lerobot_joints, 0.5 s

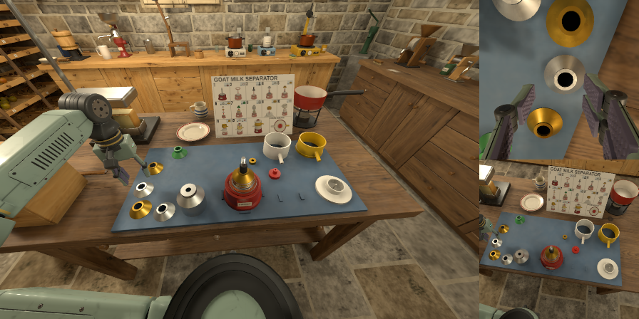R joints -90 101 80 99 77 98 154, 616 318 105, 0 0 -100, -27 96 0, 56. Torso joints 618. Base. Head -5 45. Camera 237 -7 530, 70 -6 -71, -9 -100 0
{"j1.pos": -90.0, "j2.pos": 101.2, "j3.pos": 79.9, "j4.pos": 99.0, "j5.pos": 77.0, "j6.pos": 98.1, "j7.pos": 153.7, "grip.pos": 46, "t1.pos": 617.8, "forward.pos": 0.0, "left.pos": 0.0, "turn_left.pos": 0.0, "pan.pos": -4.9, "tilt.pos": 45.0}

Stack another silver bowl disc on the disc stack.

{"j1.pos": -90.0, "j2.pos": 101.1, "j3.pos": 80.5, "j4.pos": 98.1, "j5.pos": 77.9, "j6.pos": 97.6, "j7.pos": 154.8, "grip.pos": 46, "t1.pos": 617.5, "forward.pos": 0.0, "left.pos": 0.0, "turn_left.pos": 0.0, "pan.pos": -4.9, "tilt.pos": 45.0}
